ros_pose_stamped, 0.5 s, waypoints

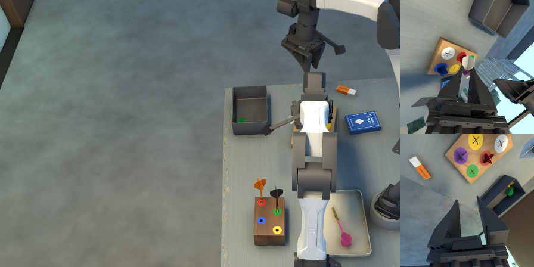R 395 -248 151, 5 20 -98, 6 98 20, 40. L 343 -73 117, 36 -49 -79, 63 -50 60, 17. Camera -245 841 1323, 49 -45 -75, -77 -62 -13
right_pose: {position: {x: 0.3949, y: -0.2475, z: 0.1507}, orientation: {x: 0.035, y: 0.994, z: 0.101, w: 0.022}}
right_gripper: {position: 0.0403}
left_pose: {position: {x: 0.3430, y: -0.0727, z: 0.1165}, orientation: {x: 0.863, y: 0.389, z: 0.066, w: 0.316}}
left_gripper: {position: 0.0170}

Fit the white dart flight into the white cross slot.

right_pose: {position: {x: 0.3952, y: -0.2512, z: 0.1501}, orientation: {x: 0.031, y: 0.994, z: 0.101, w: 0.023}}
left_pose: {position: {x: 0.3366, y: -0.0821, z: 0.1046}, orientation: {x: 0.854, y: 0.472, z: -0.040, w: 0.218}}
left_gripper: {position: 0.0160}
